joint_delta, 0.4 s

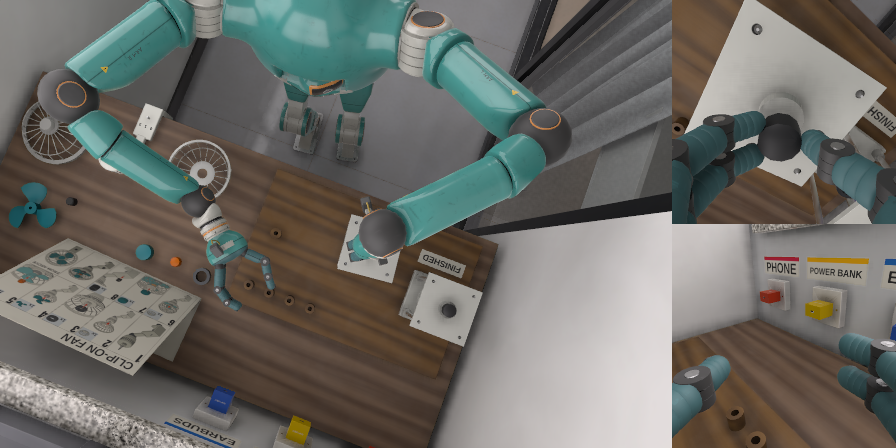R joints 133 61 -122 109 -40 -40 -120, 661 -24 175, 74 66 -7, 67 -75 1, 69, tips 0 -44 145, 12 43 147, -12 43 146. L joints 149 73 -99 98 -65 93 167, 512 215 234, 7 6 -100, -42 91 2, 22, tips 0 19 146, 12 -20 147, -12 -20 146. Torso joints 368. Base. Camera 542 138 1086, -7 -1 -100, -20 98 0

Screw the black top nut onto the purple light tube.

R500500500500500500500501t500501500i500501500m500501500 L502501494501502493501485t500497499i500504499m500502499 B500500500
